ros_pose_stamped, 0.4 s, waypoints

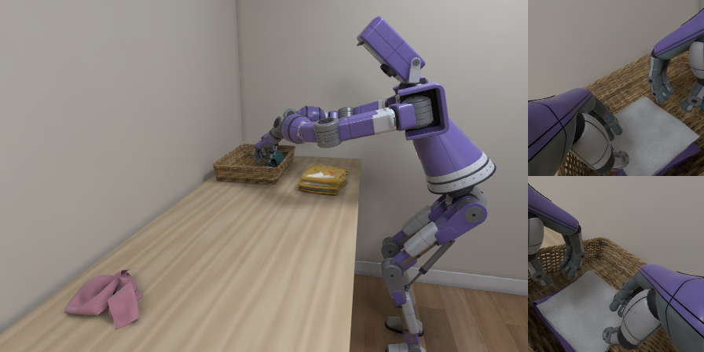R 715 -107 899, -3 25 -97, 92 38 7, 24, tips 15 27 125, 21 67 125, 4 66 125, -12 67 122. L 698 8 899, 5 -24 -97, -99 9 -7, 24, tips 15 -27 124, 21 -67 125, 4 -66 125, -13 -67 122. Base. Camera 194 1537 1333, 30 -90 -30, -95 -31 -3
right_pose: {position: {x: 0.7147, y: -0.1067, z: 0.8985}, orientation: {x: -0.547, y: -0.828, z: -0.094, w: 0.082}}
right_gripper: {position: 0.0244}
right_thumb: {thumb_x: 0.0150, thumb_y: 0.0272, thumb_z: 0.1245}
right_index: {index_x: 0.0207, index_y: 0.0666, index_z: 0.1253}
right_middle: {middle_x: 0.0040, middle_y: 0.0664, middle_z: 0.1253}
right_ring: {ring_x: -0.0125, ring_y: 0.0668, ring_z: 0.1218}
left_pose: {position: {x: 0.6982, y: 0.0084, z: 0.8987}, orientation: {x: 0.665, y: -0.737, z: 0.107, w: 0.064}}
left_gripper: {position: 0.0242}
left_thumb: {thumb_x: 0.0149, thumb_y: -0.0273, thumb_z: 0.1243}
left_index: {index_x: 0.0211, index_y: -0.0667, index_z: 0.1249}
left_middle: {middle_x: 0.0041, middle_y: -0.0662, middle_z: 0.1251}
left_ring: {ring_x: -0.0126, ring_y: -0.0668, ring_z: 0.1217}
base: {forward: 0.0000, left: 0.0000, turn_left: 0.000}

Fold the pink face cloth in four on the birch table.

right_pose: {position: {x: 0.6911, y: -0.1074, z: 0.9629}, orientation: {x: -0.579, y: -0.805, z: -0.112, w: 0.071}}
right_gripper: {position: 0.0245}
right_thumb: {thumb_x: 0.0151, thumb_y: 0.0265, thumb_z: 0.1241}
right_index: {index_x: 0.0209, index_y: 0.0667, index_z: 0.1254}
right_middle: {middle_x: 0.0044, middle_y: 0.0663, middle_z: 0.1253}
right_ring: {ring_x: -0.0121, ring_y: 0.0664, ring_z: 0.1218}
left_pose: {position: {x: 0.6817, y: 0.0269, z: 0.9631}, orientation: {x: 0.636, y: -0.760, z: 0.117, w: 0.060}}
left_gripper: {position: 0.0244}
left_thumb: {thumb_x: 0.0148, thumb_y: -0.0274, thumb_z: 0.1243}
left_index: {index_x: 0.0211, index_y: -0.0665, index_z: 0.1249}
left_middle: {middle_x: 0.0041, middle_y: -0.0666, middle_z: 0.1250}
left_ring: {ring_x: -0.0126, ring_y: -0.0667, ring_z: 0.1214}
base: {forward: 0.0000, left: 0.0014, turn_left: 0.000}
